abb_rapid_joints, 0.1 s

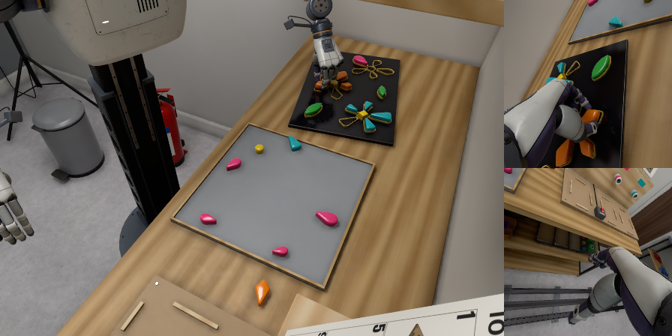R joints 80 124 -146 141 -15 -27 75, 190 -370 85, 0 0 -100, 100 0 0, 96, tips 15 -12 123, 21 106 124, 4 106 125, -13 107 122, -28 104 102. L joints 88 125 -137 107 127 -21 -78, 185 528 40, -3 1 -100, -94 33 3, 12, tips 15 -28 124, 16 -64 125, 6 -45 63, -10 -43 56, -22 -42 50. Torso joints 783. Base. Camera 876 -247 724, -56 40 -73, 60 80 -2
T_ROB_R: MoveAbsJ [80.4,124.5,-146.5,141.0,-15.1,-27.4,75.1], vmax, fine, tool0;
T_ROB_R: g_MoveTo 96.0;
T_ROB_R: Set_thumb [14.9,-12.0,123.1];
T_ROB_R: Set_index [21.1,105.7,124.2];
T_ROB_R: Set_middle [3.9,106.3,125.3];
T_ROB_R: Set_ring [-12.5,106.7,121.6];
T_ROB_R: Set_little [-28.1,104.4,102.2];
T_ROB_L: MoveAbsJ [88.4,124.8,-137.0,106.7,126.9,-20.9,-77.5], vmax, fine, tool0;
T_ROB_L: g_MoveTo 12.1;
T_ROB_L: Set_thumb [15.1,-27.6,123.9];
T_ROB_L: Set_index [15.5,-64.4,124.9];
T_ROB_L: Set_middle [6.5,-45.0,62.6];
T_ROB_L: Set_ring [-10.5,-42.5,55.8];
T_ROB_L: Set_little [-22.0,-41.8,50.5];
Set_torso [782.7];
Set_base [0.0,0.0,0.0];

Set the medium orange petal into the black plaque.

T_ROB_R: MoveAbsJ [80.7,124.4,-146.8,140.8,-15.2,-27.3,75.2], vmax, fine, tool0;
T_ROB_L: MoveAbsJ [88.9,123.7,-138.7,105.9,128.4,-19.7,-78.8], vmax, fine, tool0;
T_ROB_L: g_MoveTo 0.0;
T_ROB_L: Set_thumb [16.2,-35.2,122.4];
T_ROB_L: Set_index [16.5,-57.2,122.9];
T_ROB_L: Set_middle [6.5,-45.1,62.5];
T_ROB_L: Set_ring [-10.7,-42.8,55.7];
T_ROB_L: Set_little [-21.6,-41.8,50.3];
Set_torso [783.9];
Set_base [-0.1,0.2,0.0];
